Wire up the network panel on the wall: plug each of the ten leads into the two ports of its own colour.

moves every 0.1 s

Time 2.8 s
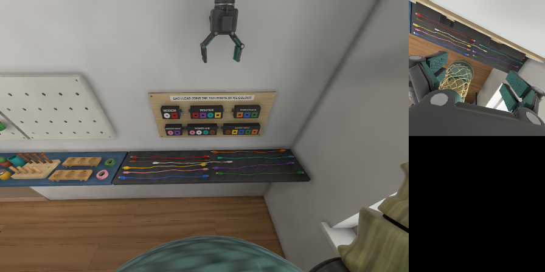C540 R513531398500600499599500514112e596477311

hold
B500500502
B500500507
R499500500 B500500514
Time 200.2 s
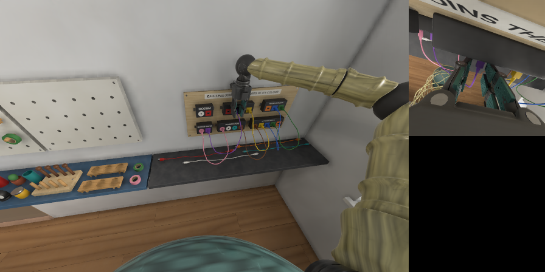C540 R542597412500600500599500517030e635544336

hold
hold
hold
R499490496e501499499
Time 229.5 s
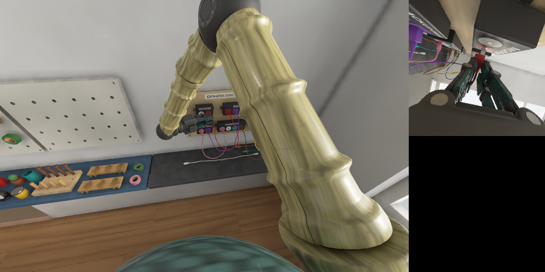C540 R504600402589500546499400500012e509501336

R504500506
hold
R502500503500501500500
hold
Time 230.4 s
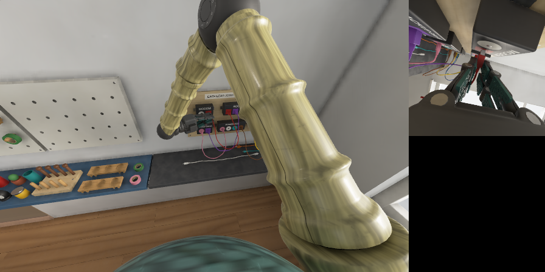C540 R504600403589499546499400500012e509501337

R495500502e500503502
R493500501e497503501
R493500501
R495500502
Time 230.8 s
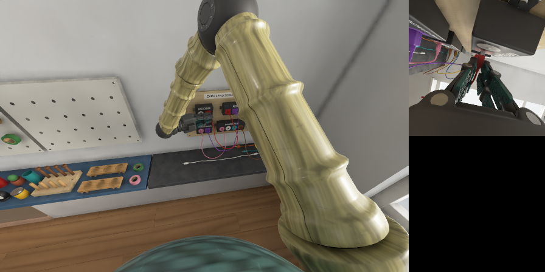C540 R502599403590499544499400500012e508502338

R496500502
hold
hold
R494500504
R493500508
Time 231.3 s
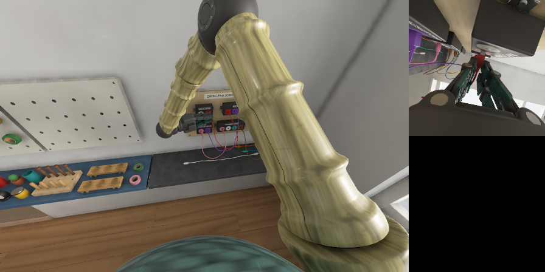C540 R503599404590499544499400500012e508502338

R492500511
R492500512
R496500510
R501500510
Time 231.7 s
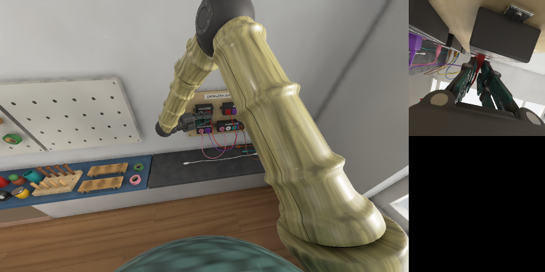C539 R502599406590500543499400500012e507503339

R500500510
R500500510e504499501
R500500510e504500502
hold
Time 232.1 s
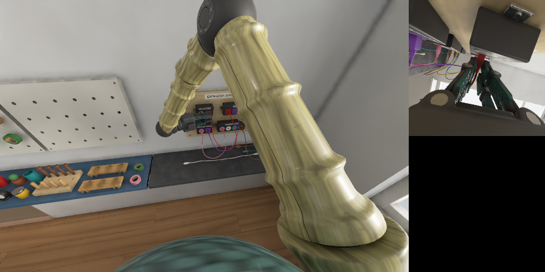C539 R502599406590500543499400500012e508503339

hold
hold
R501500504
R501500499
R500500498
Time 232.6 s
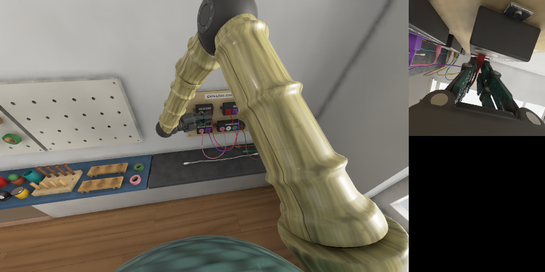C540 R502599405590500544499400500012e509502338

hold
hold
R499500503
R499500506
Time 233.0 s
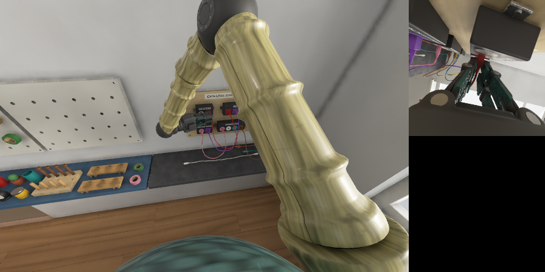C540 R502599405589499545499400500012e508502338

R499500503
R500500500500499500518e502499500
Re503499500
hold
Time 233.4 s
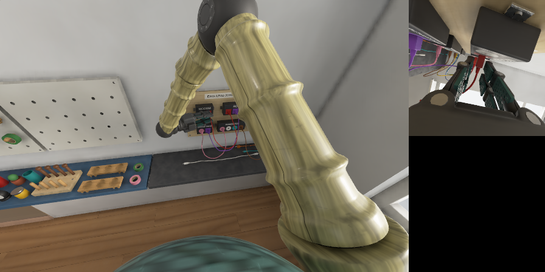C540 R502600405589500545499400500030e509502337

hold
hold
hold
hold
hold
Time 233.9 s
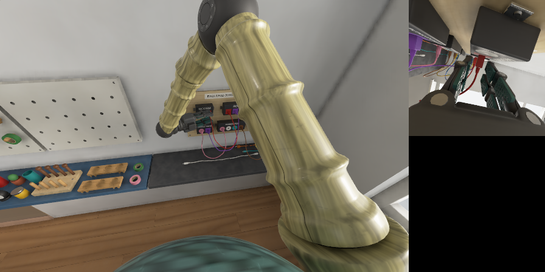C540 R502599405589500546499400500030e509502337

R492500493
R483500487
R477500482e487501495
R478500479e489501496
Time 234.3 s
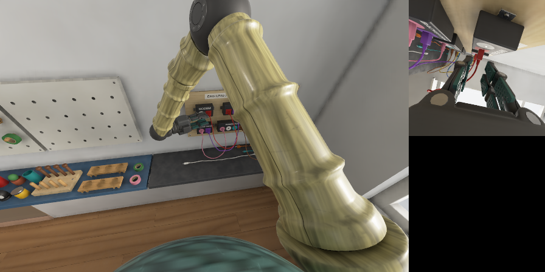C540 R495600399589500546499400500030e505502336

R486500479500505504500e496498497
R494499480499511509500e497493493
R499499479499514511500e498489489
R502499477499514512500
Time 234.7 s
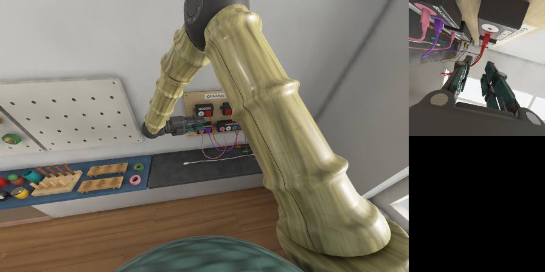C540 R492599391593509534510400501030e503500333

R503498476498515512500
R504499476498515512500
R506500476498515512500e511486492
R507501475499515513500e510484490
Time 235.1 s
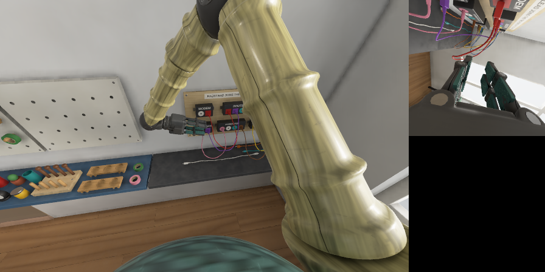C540 R494599379595529511529404499030e509494331

R510503475499516513500
R515508477498516512500
R521513479498515512500
R525516479499515513500e542494509
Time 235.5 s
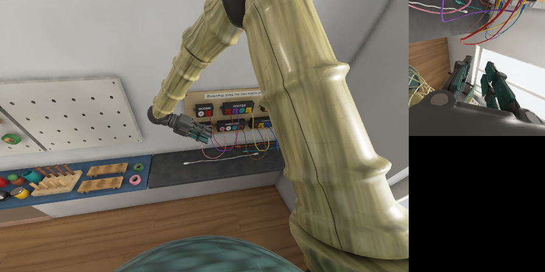C540 R502603369588546490545411492030e519490331

R530519478501515513500e546495509
R535524480503515512500e545496507
R538527481504515511500e546497505
R540529482505514510500e547498504
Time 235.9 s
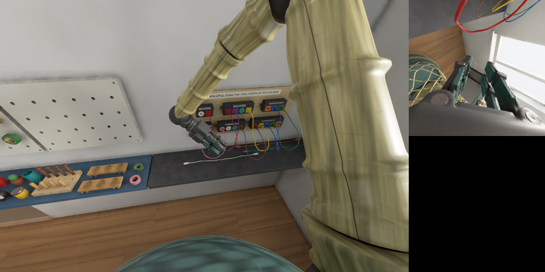C540 R517614361575561474556421477030e539488334

R542529484506513509500e546500503
R542530485506512509500e547501503
R542530487505511508500e546504503
R542530489504510508500e545506502
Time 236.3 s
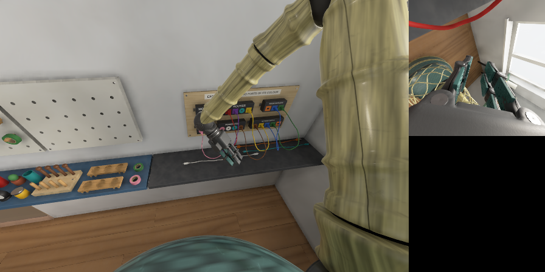C540 R536628355562572468560430461030e558488336

R542531491505510508500e545508501
R542531493505511508500e546509500
R542532497505512508500e549512500
R542532503506512509500e551515498
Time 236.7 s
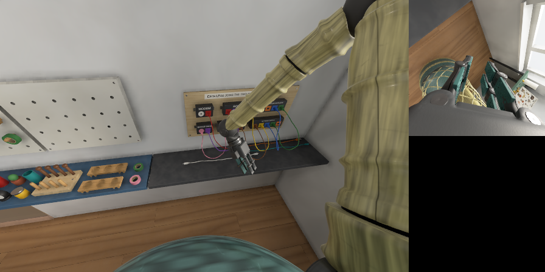C540 R554642353546581464560441446030e579493336

R541531510506512509500e552517497
R539530515507512509500e551519495
R534527521508513509500e546518493
R528523525510513508503e540515492
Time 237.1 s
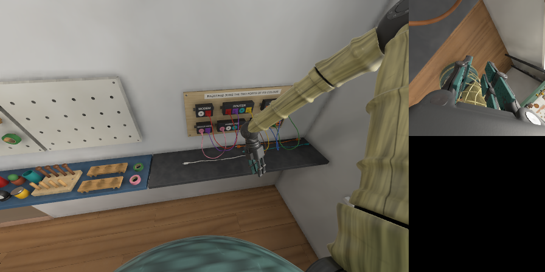C540 R570654360527590465555456429030e600501335

R522518528512512507500e532511491
R519515531514511506503e526509491
R516513534514511506500e522508493
R513512538514512506500e518509496
